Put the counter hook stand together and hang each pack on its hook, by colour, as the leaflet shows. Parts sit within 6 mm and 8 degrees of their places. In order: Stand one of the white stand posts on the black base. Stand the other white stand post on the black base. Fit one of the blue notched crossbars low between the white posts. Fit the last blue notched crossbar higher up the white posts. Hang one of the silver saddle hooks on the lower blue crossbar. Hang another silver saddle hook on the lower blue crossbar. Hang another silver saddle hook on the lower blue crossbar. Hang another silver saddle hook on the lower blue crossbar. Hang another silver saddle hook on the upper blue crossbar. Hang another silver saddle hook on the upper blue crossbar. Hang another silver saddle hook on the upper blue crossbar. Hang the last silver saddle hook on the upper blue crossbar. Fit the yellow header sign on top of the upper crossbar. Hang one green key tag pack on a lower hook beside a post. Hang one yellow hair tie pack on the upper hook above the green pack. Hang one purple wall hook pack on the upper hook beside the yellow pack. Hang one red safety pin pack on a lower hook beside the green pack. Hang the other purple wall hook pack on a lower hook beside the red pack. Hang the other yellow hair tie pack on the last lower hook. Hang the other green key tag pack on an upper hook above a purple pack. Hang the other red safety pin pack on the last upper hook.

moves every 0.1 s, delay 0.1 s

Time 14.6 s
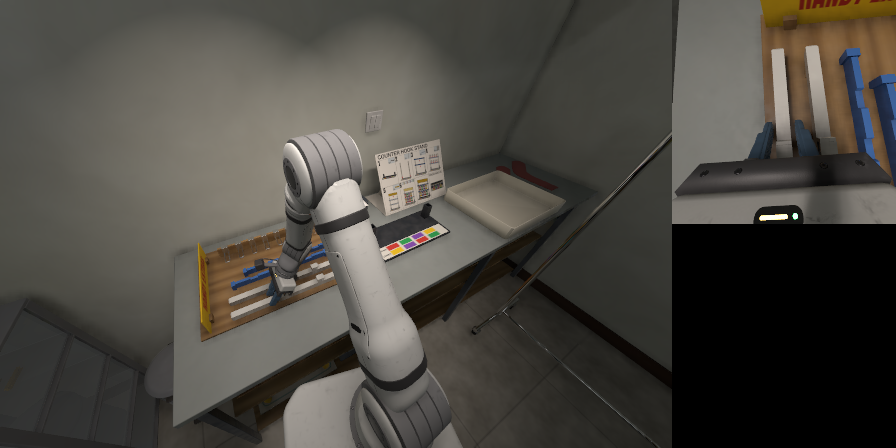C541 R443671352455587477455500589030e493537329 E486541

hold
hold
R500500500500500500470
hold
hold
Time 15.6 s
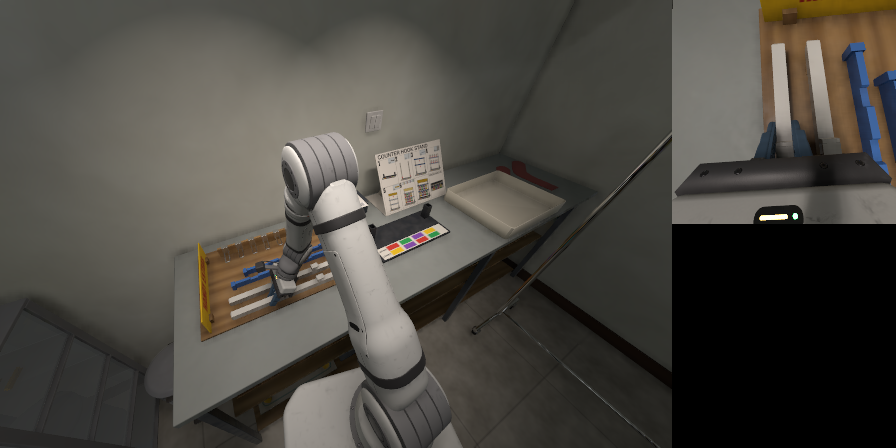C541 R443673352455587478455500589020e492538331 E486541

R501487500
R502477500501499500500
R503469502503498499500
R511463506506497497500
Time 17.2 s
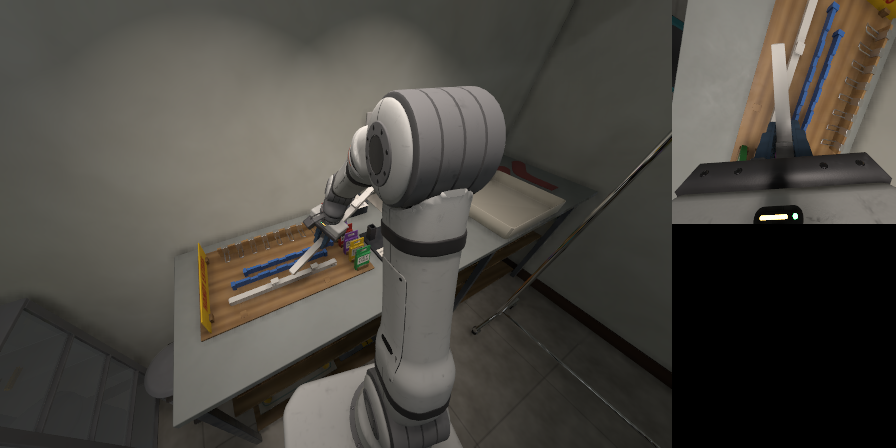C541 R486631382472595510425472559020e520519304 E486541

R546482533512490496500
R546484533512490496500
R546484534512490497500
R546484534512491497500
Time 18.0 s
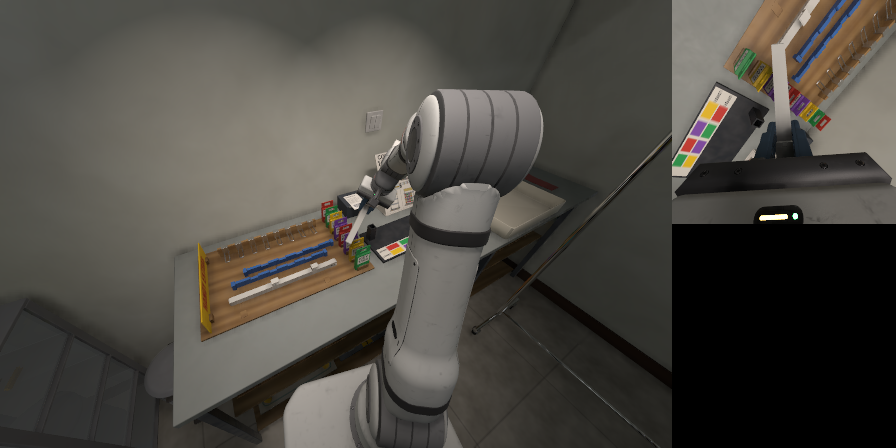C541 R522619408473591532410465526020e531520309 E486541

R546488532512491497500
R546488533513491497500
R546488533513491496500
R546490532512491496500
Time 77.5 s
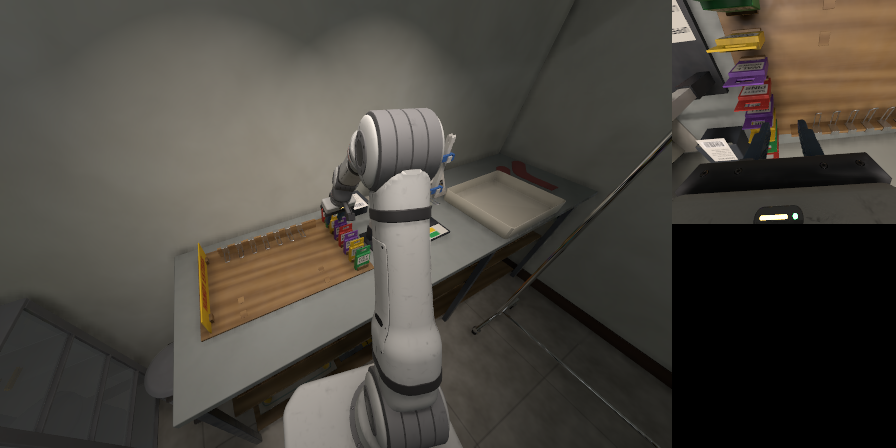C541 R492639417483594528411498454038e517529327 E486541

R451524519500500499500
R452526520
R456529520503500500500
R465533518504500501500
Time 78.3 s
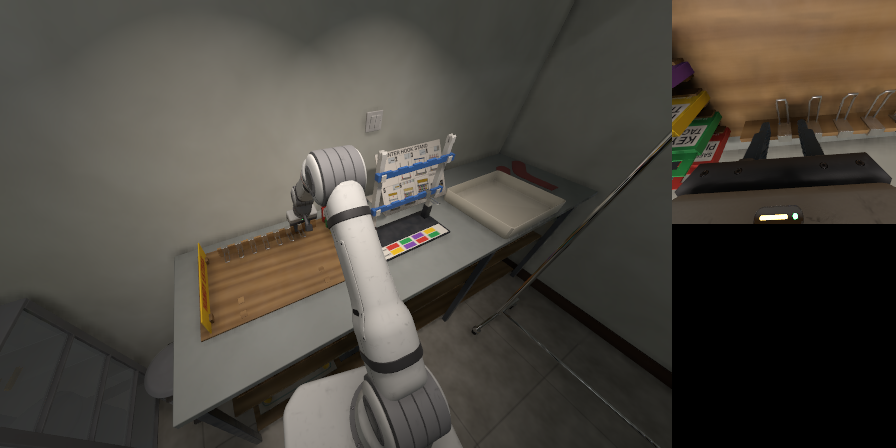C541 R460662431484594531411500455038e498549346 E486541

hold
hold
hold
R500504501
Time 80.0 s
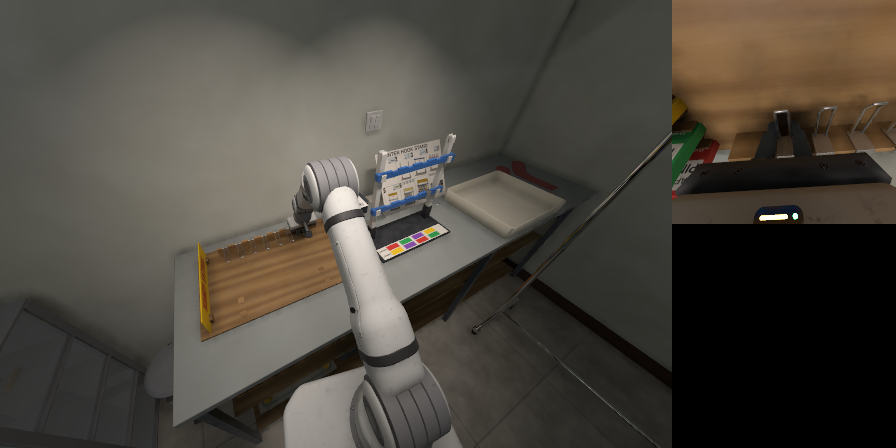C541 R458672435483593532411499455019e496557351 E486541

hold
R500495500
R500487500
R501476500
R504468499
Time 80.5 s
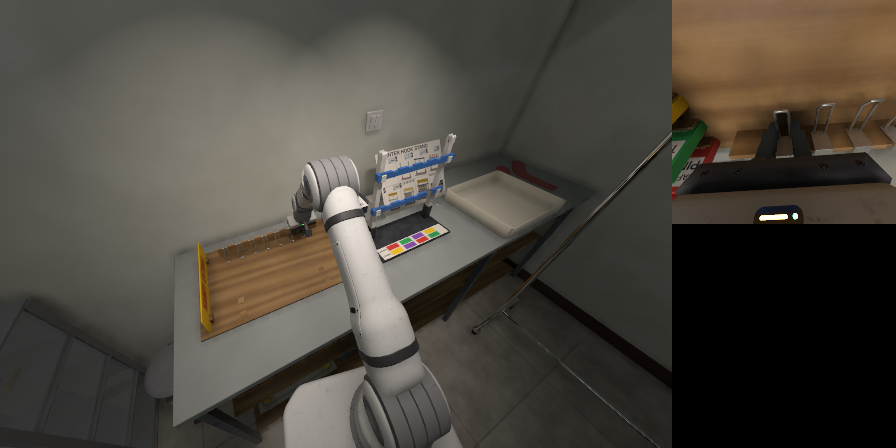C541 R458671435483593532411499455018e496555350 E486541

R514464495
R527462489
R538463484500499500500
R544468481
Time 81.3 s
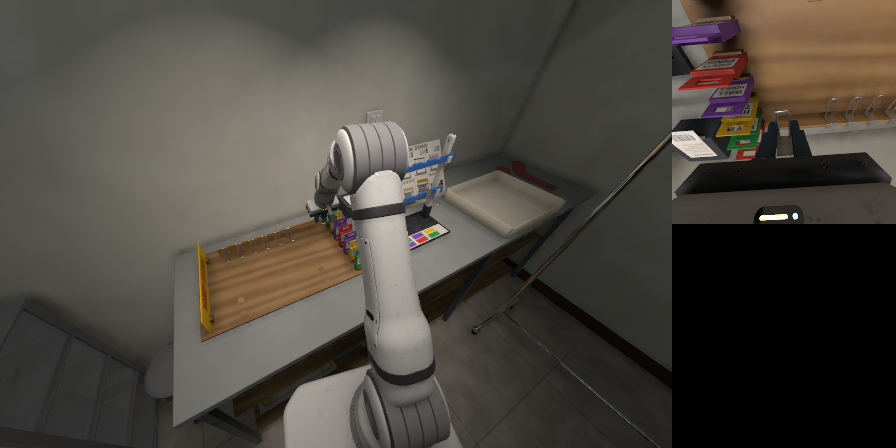C541 R483643425482593532411499454018e512534333 E486541

R550482477
R551483477
R552485478499499500500
R553486480
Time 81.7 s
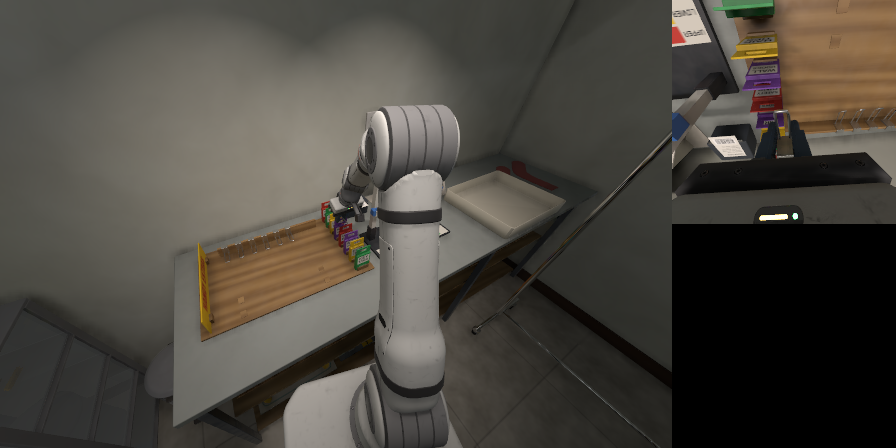C541 R504635415482593532411499453018e522526322 E486541

R554487483499500499500
R555487487499500499500
R556488492498500499500
R557490497
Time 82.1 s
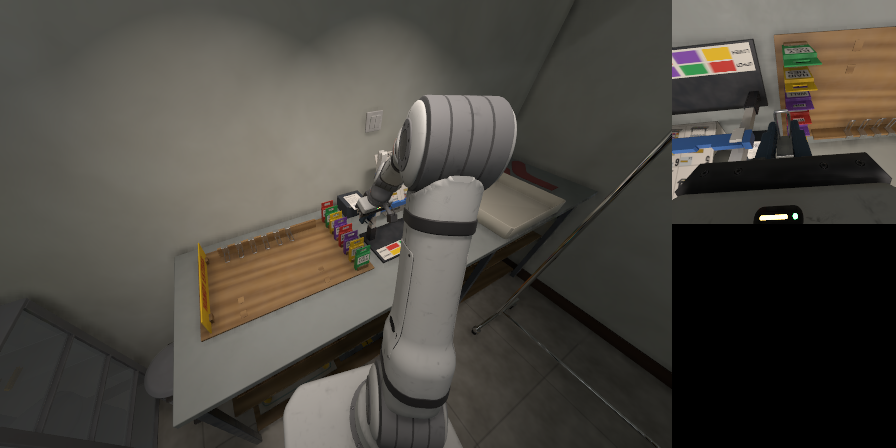C541 R526630408482593531412498453018e530522314 E486541

R557492503499500499500
R557493509
R556495516
R554497521500500499500
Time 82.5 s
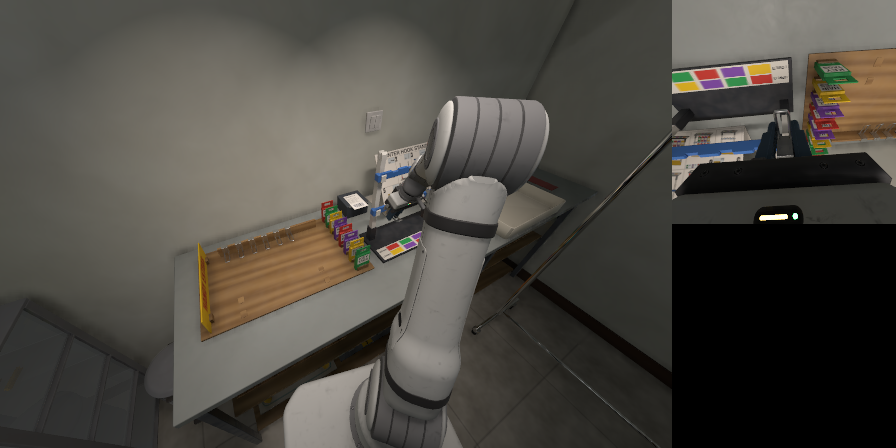C541 R547626408482594529412498452018e538523315 E486541

R552498526
R549499530500500499500
R545501535
R541504539
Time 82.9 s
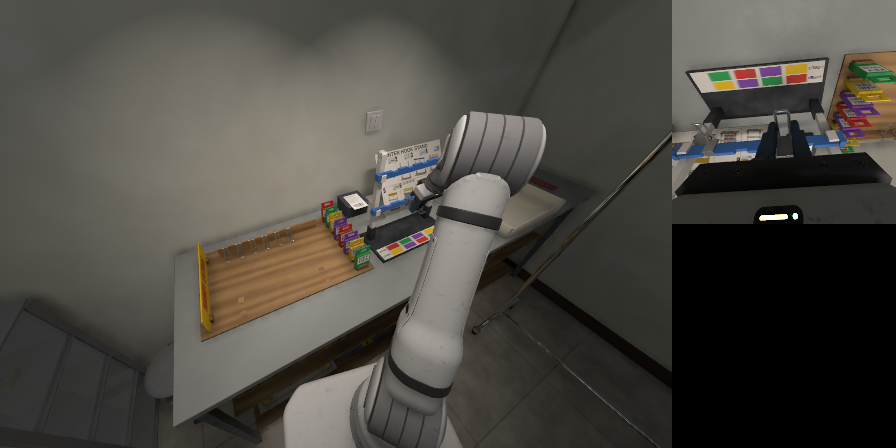C541 R571625420482594529412498452018e549530325 E486541

R532508540
R517512538501500499500
R504513531
R496510522
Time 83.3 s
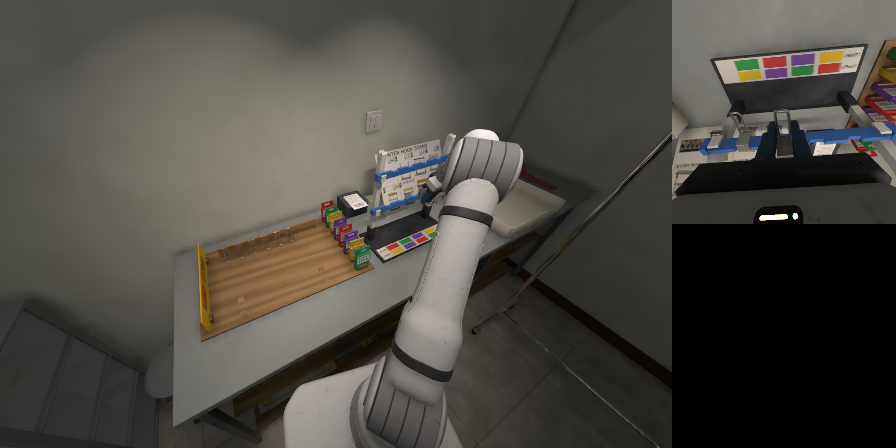C541 R585628436483594528412498452018e557544339 E486541

R495506512
R497503505
hold
hold
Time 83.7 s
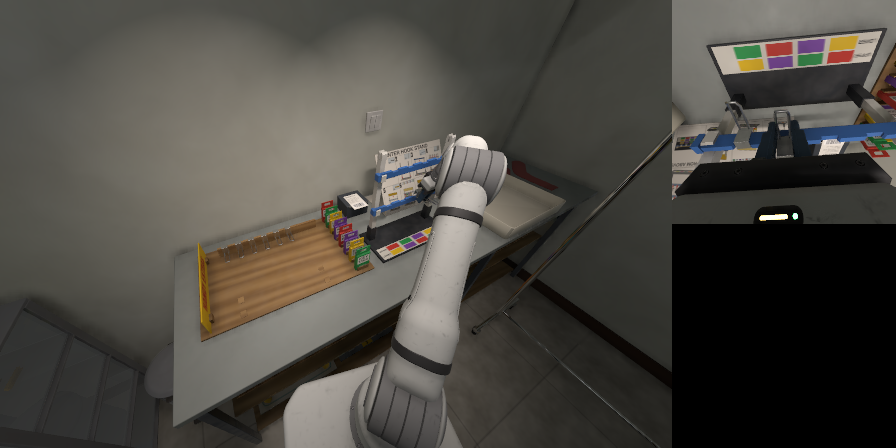C541 R583631442483594529412499452018e558548344 E486541

hold
R499500500
R499502501499501499500
R498504502
R498505503499501499500
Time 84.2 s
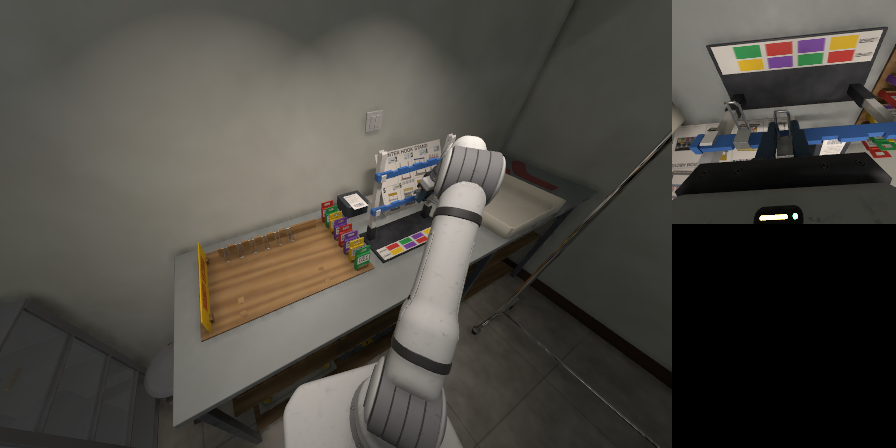C541 R583632443484594529412500453018e558548344 E486541

R499505502
R499505501
R499506500
R500506500
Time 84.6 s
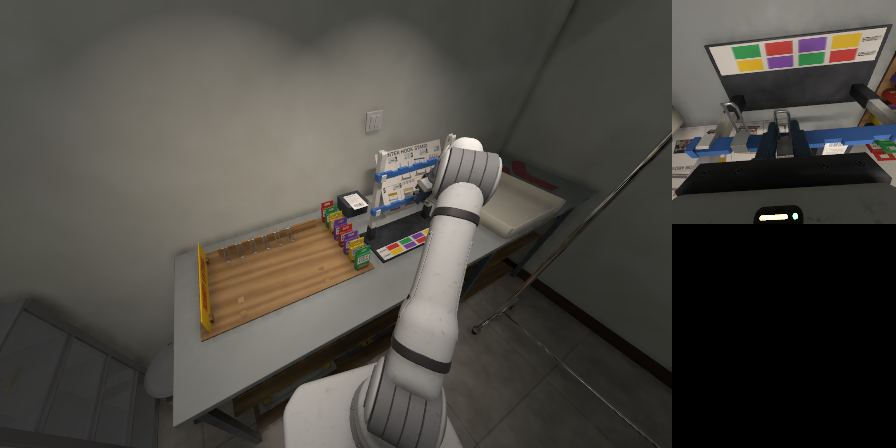C541 R583634443485595528412500453018e557550345 E486541

R500506500
R500506500
R500505500
R500505500
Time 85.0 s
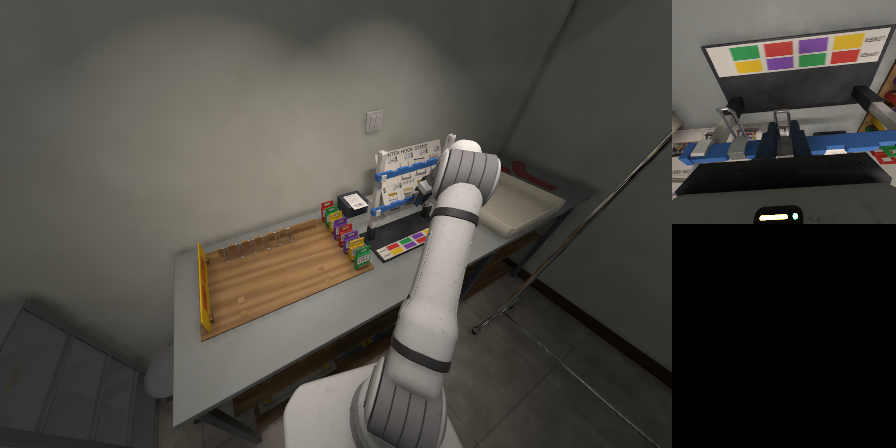C541 R583637443485595528412500453018e557550346 E486541

R500505499
R500505499
hold
R500501500
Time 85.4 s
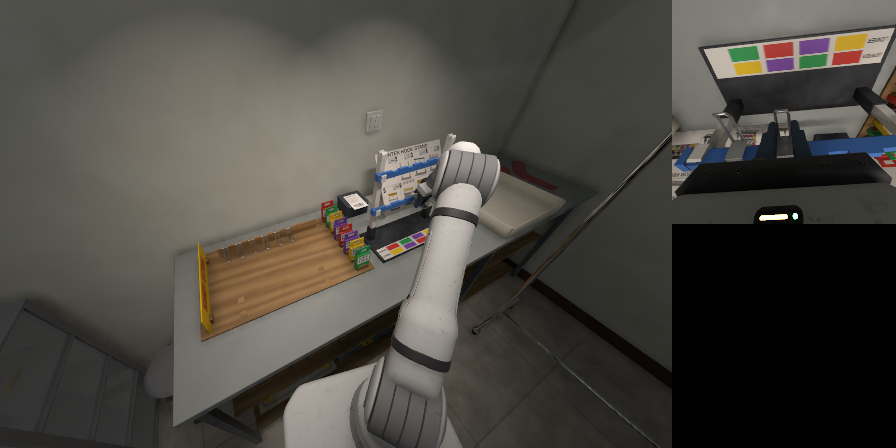C541 R583639443485595528412500453018e558551346 E486541

hold
hold
R500501500500500500517
hold
hold
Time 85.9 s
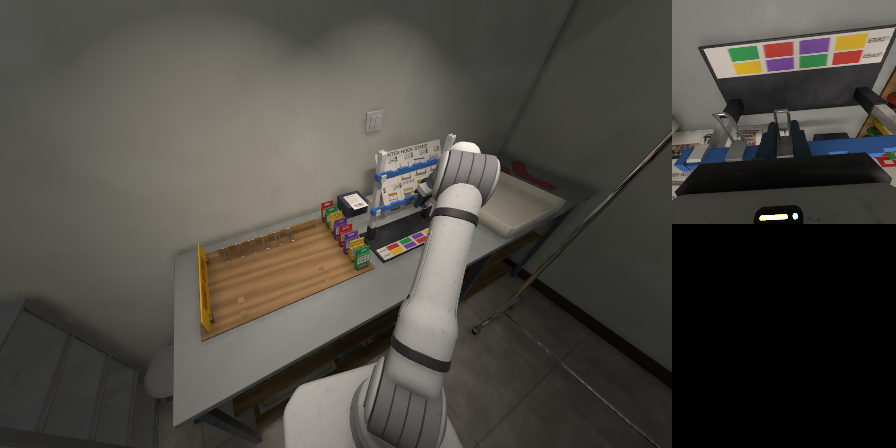C541 R583639443485595529412500453018e558551346 E486541

hold
hold
hold
R500499499
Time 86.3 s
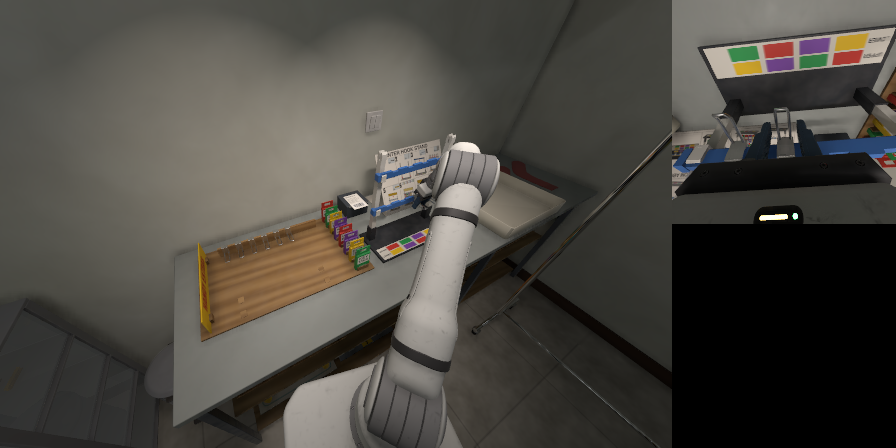C541 R583639443485595529412500453035e558551346 E486541

R501493498
R503486495
R503482492
R502483488500500501503
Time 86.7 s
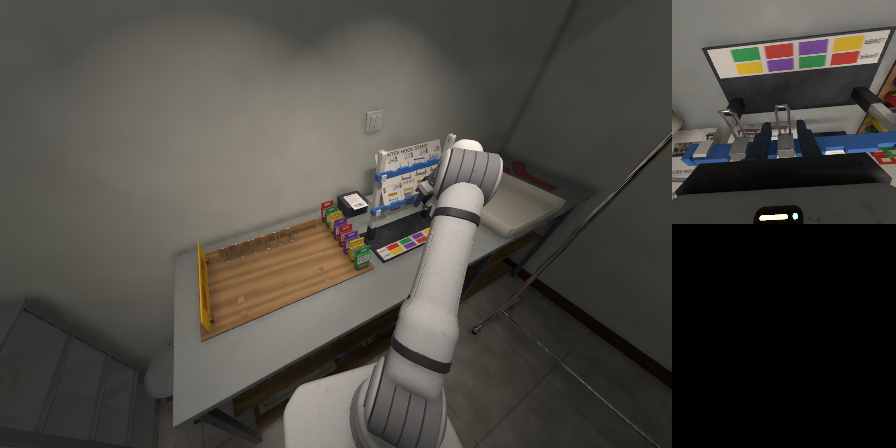C541 R583636442485595529412500453035e558550345 E486541

R497485478501501502500
R490487466502501503500
R479489459502501503500
R469493459501501503500
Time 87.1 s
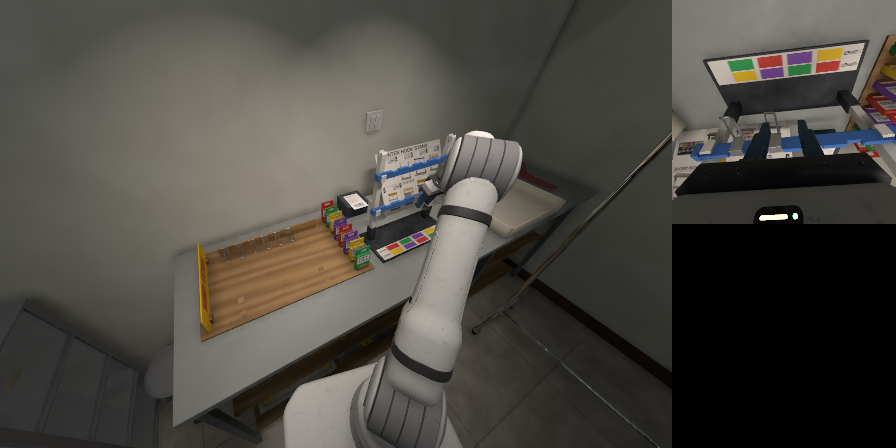C541 R581630431482594531411498454038e556541337 E486541

R460498464
R454500470500500501500
R450502476
R448504481
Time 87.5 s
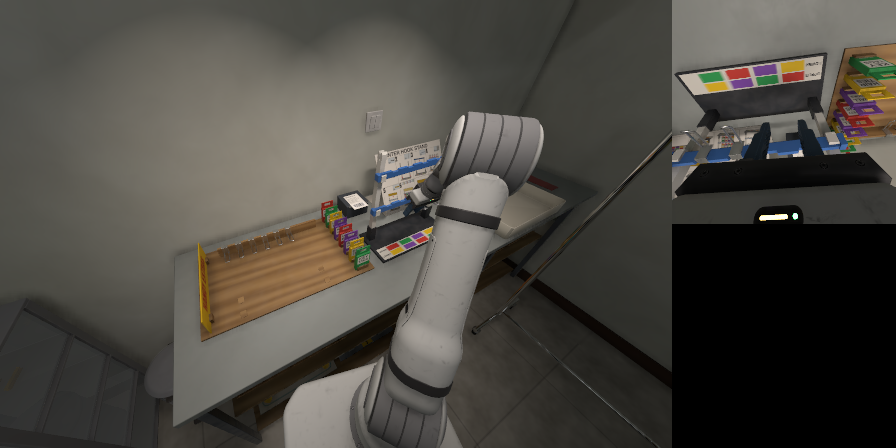C541 R564629417481593532411497455038e547529324 E486541

R447505485
R446506489499499500500
R446507492498499499500
R445508494
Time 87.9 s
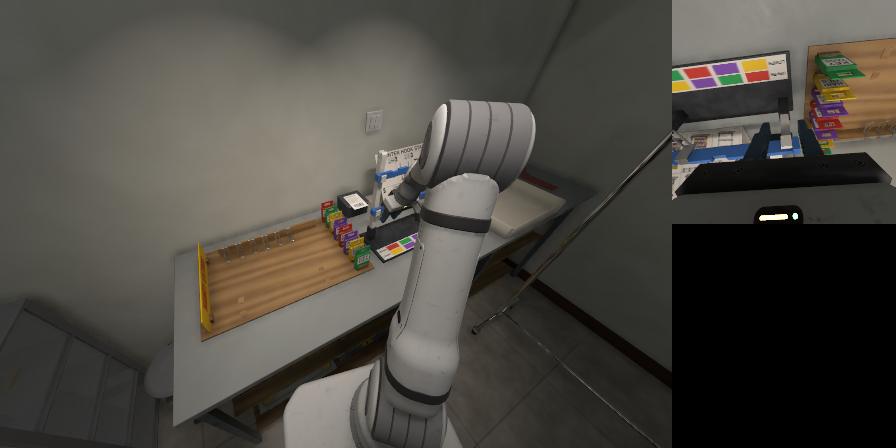C541 R544631411481593531411497455038e537524318 E486541

R445508497499500499500
R445508499
R446510501499499499500
R446511502499499499500
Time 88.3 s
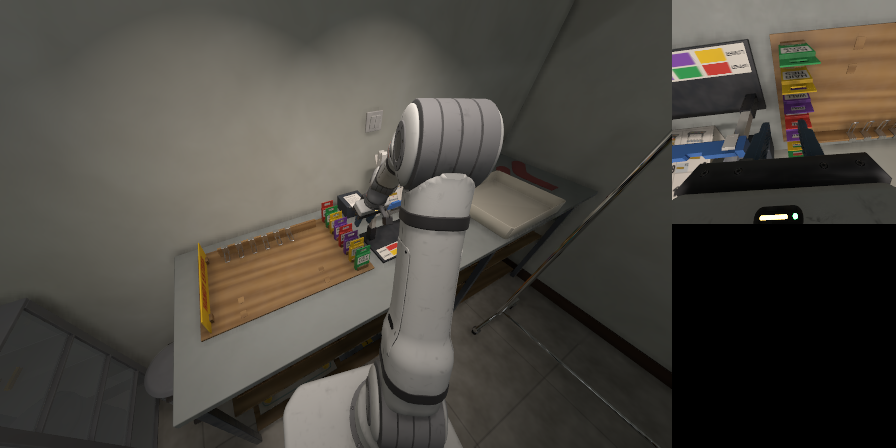C541 R519635409483594530411498455038e529524318 E486541

R446510504
R446511505499500499500
R446512507
R446512509
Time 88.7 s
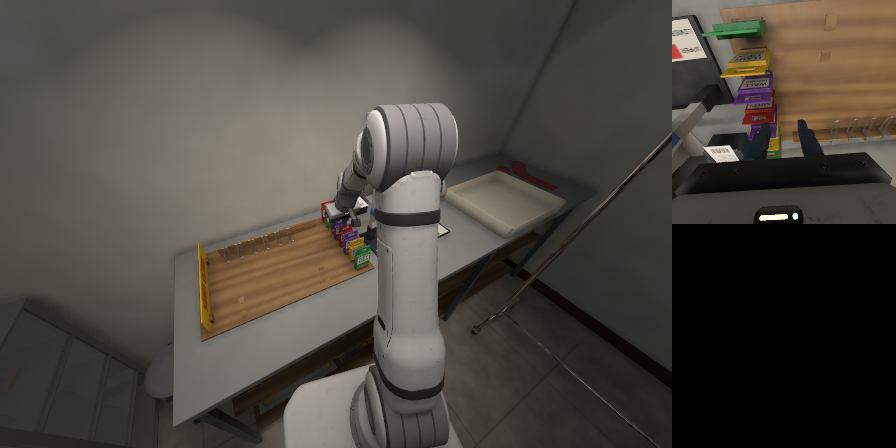C541 R499639411484595528411499454038e520526322 E486541

R447513510
R448514511501500500500
R449516513
R449517514
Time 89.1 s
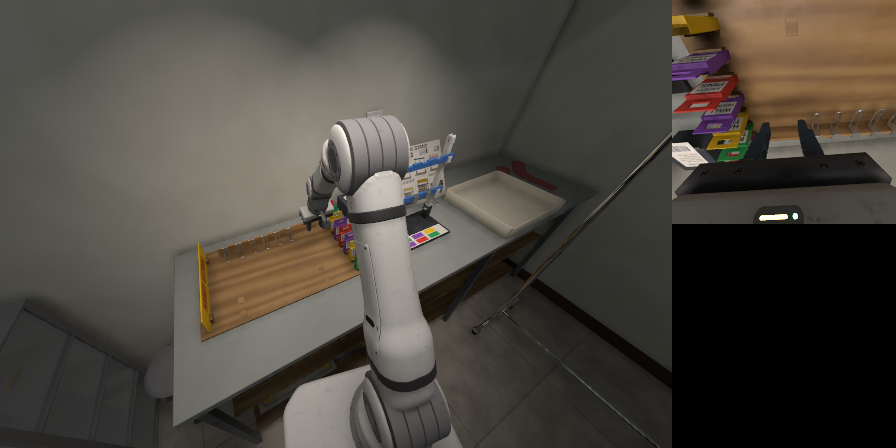C541 R477645415485595528411500454038e509532329 E486541

R451519516502500501500
R453522517
R462526517503500502500
R473529516
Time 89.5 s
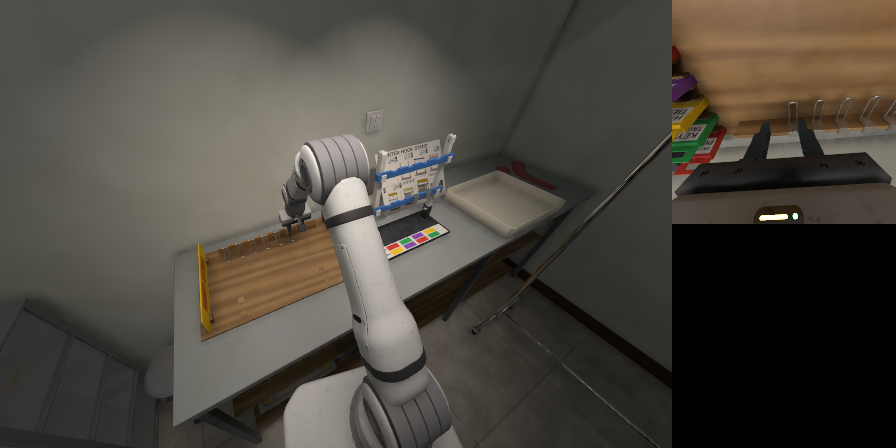C541 R456653421485594530411500454038e497541337 E486541

R485525512
R493518508501500501500
R498509503
R501503501
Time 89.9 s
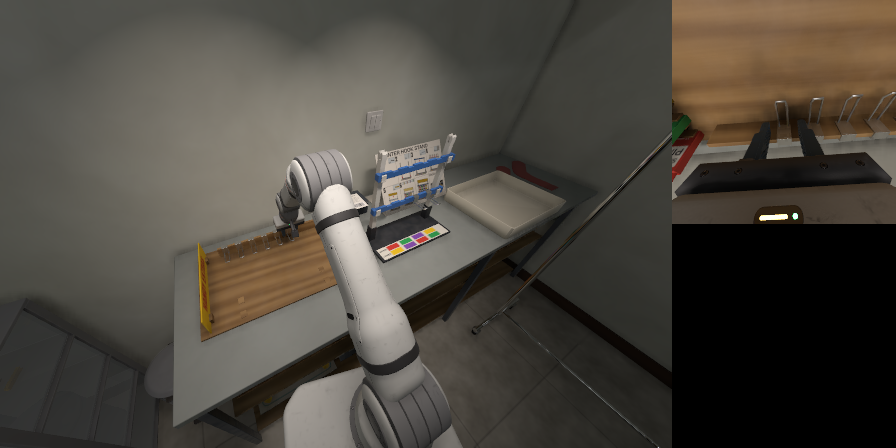C541 R448664426484593532411500455038e492550343 E486541

hold
hold
R499503501
R499508503500500500491
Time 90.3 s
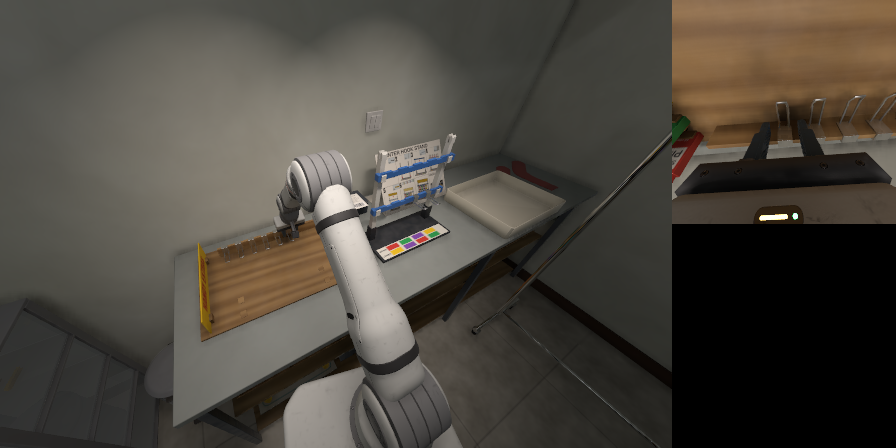C541 R448664427483593532411500455038e491550344 E486541

R498514505
R498517506500501500500
R498515505
R498509503
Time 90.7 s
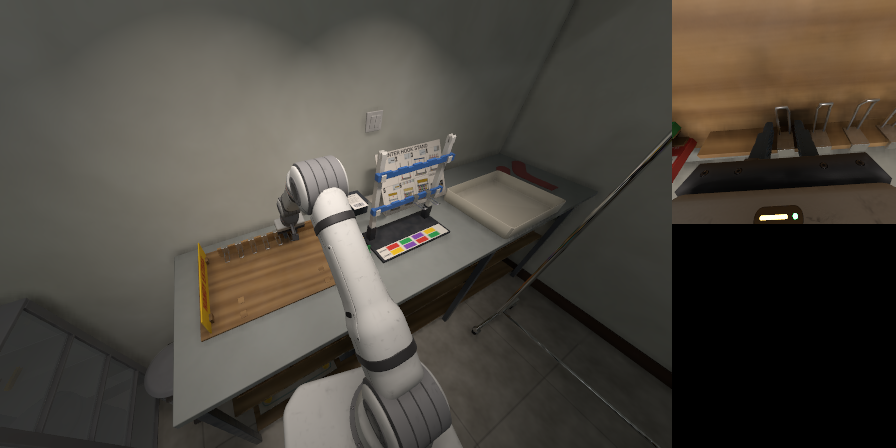C541 R447670429484593532411500455029e490554347 E486541

R499504502
hold
hold
R500499499500500500470
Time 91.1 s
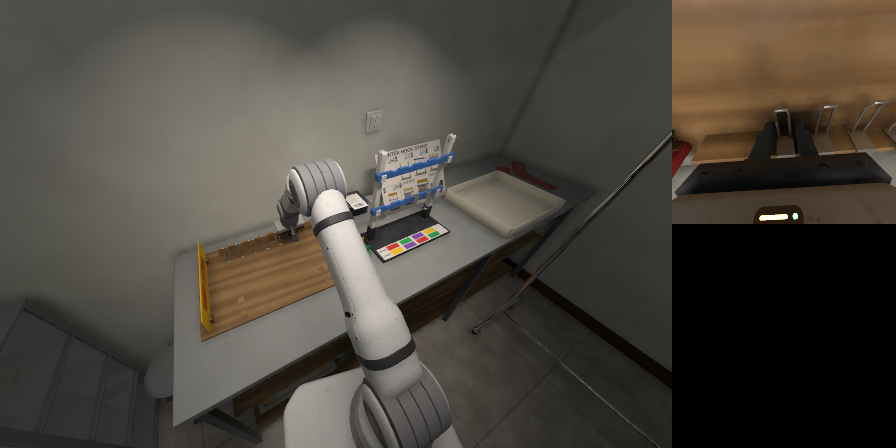C541 R447672430484593532411500455029e489556348 E486541

hold
R500500500
hold
R500499500
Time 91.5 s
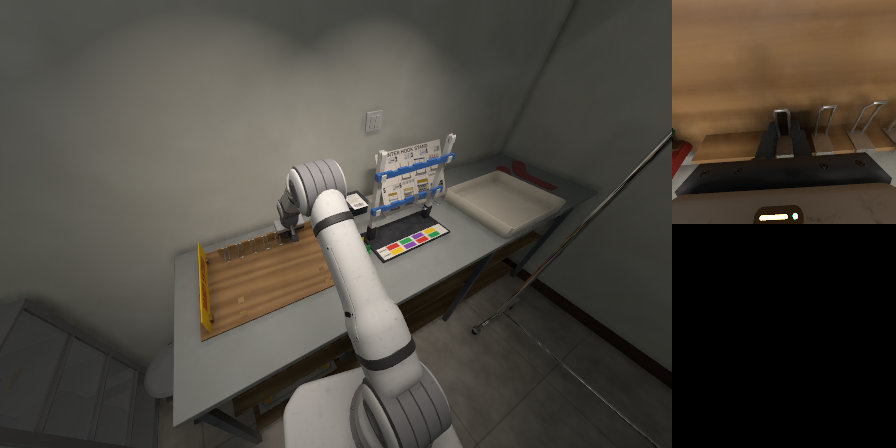C541 R447672429484593532411500455019e489556348 E486541

R500492500
R500483500
R502473500
R506468499
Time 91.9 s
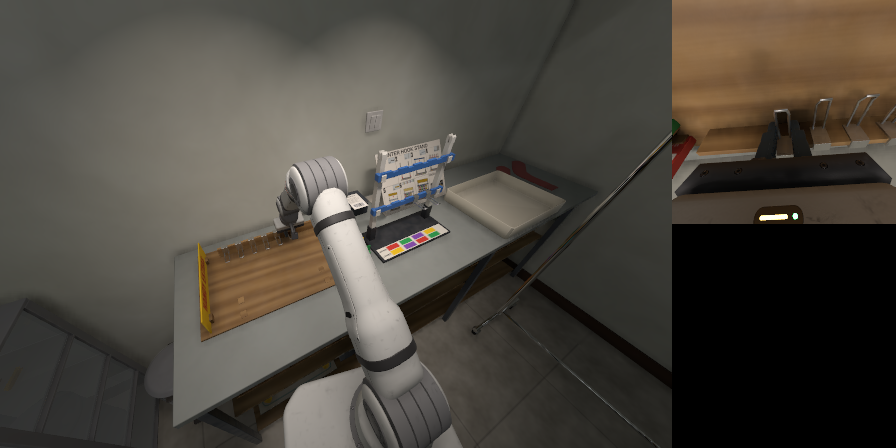C541 R447667429484593532411500455018e490555347 E486541

R518465496
R531465492
R541468489499499500500
R546473488
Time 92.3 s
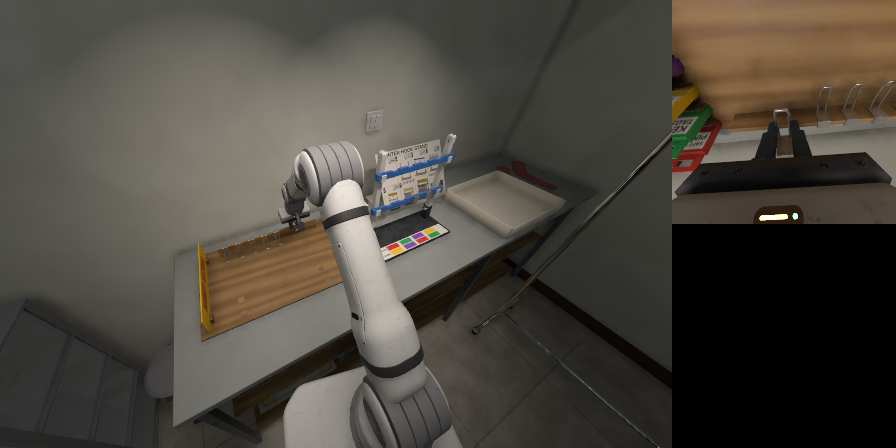C541 R456653427483593533411500455018e496545341 E486541

R548478487
R550481486
R551482485499500499500
R551484484499499499500
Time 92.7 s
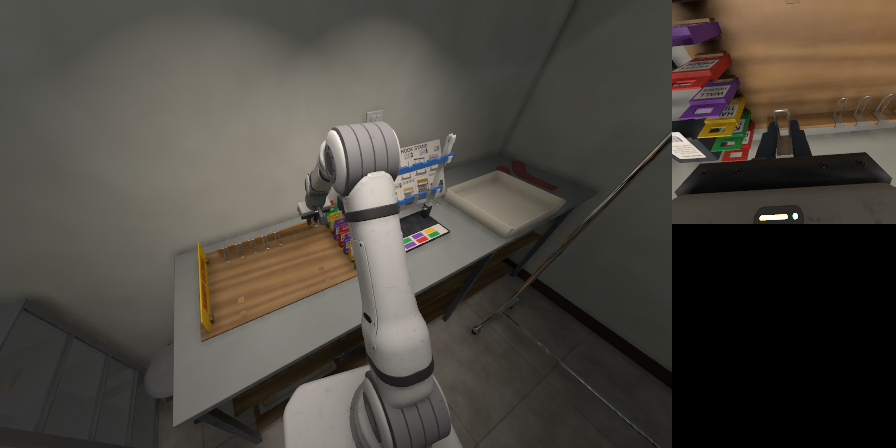C541 R476644422483593532411499454018e508535333 E486541

R550485483499499499500
R550485483
R551485484499500499500
R551486484
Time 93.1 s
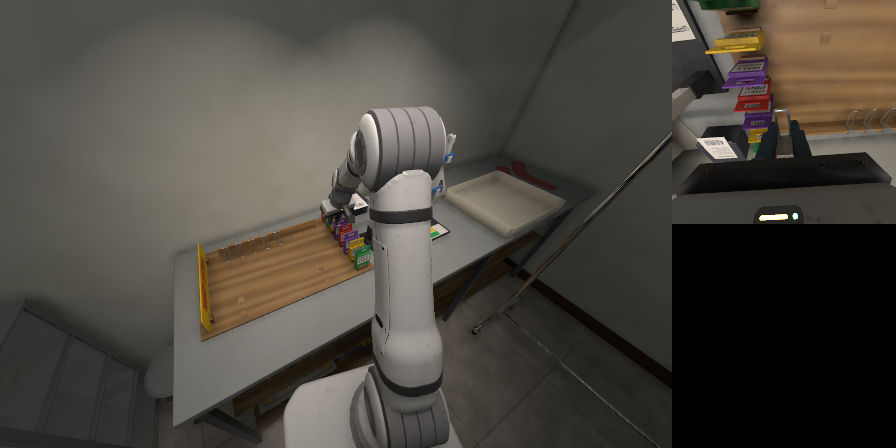C541 R497637415483594531411500453018e518528325 E486541

R552487484499500499500
R552487485
R552487488
R553488490499499499500
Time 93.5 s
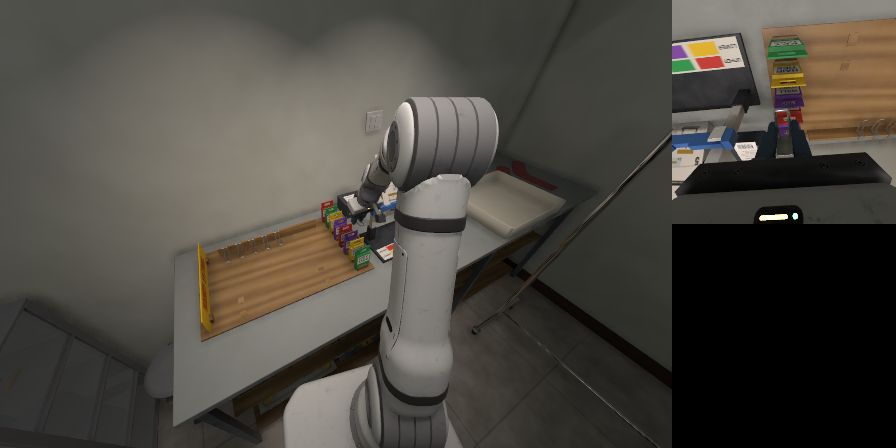C541 R516632410484594530412500453018e526523316 E486541

R554488495
R554489500
R553491506
R552493512
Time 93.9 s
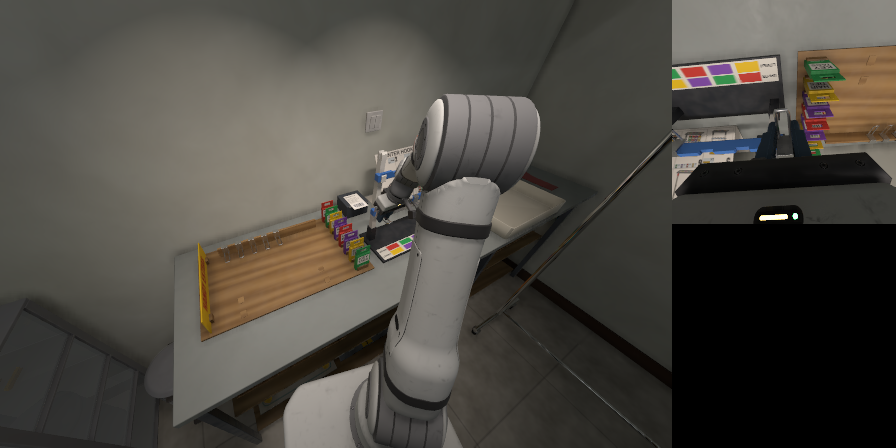C541 R541627408484594529412500452018e534522313 E486541

R551495519500500500500
R548498526
R543502533
R536506537501500500500
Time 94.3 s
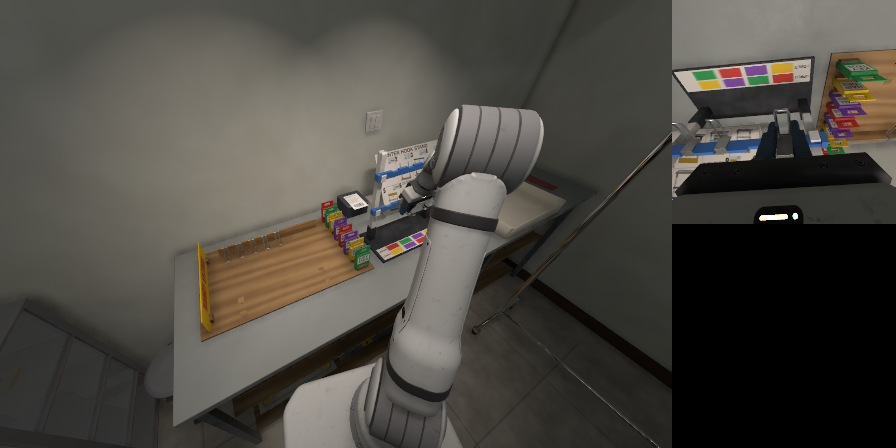C541 R562625417483594529412499452018e542526320 E486541

R522509536
R508512532
R498511524
R494508516
